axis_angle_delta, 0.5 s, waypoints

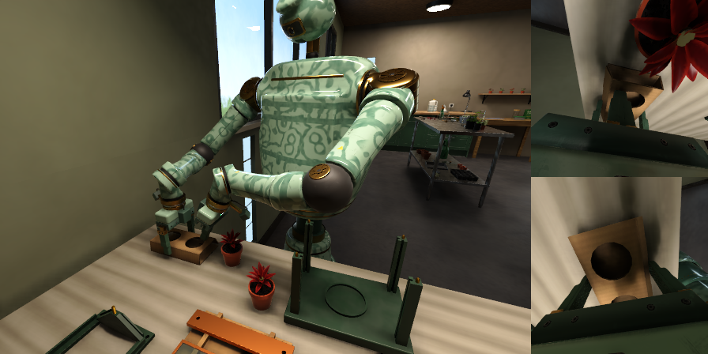R 427 -184 28, -2 -1 -100, -92 -39 3, 97. L 376 -119 53, 17 -38 -91, 91 42 0, 0. Base. Camera 682 460 461, -66 -68 -33, -71 70 0

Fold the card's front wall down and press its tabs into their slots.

right position: 0.1 0.0 -0.2; rotation: 0.55 -0.83 0.00 1.6; gripper: 9.1
left position: -0.1 0.0 -0.5; gripper: 0.1
base: 0.0 0.0 0.0
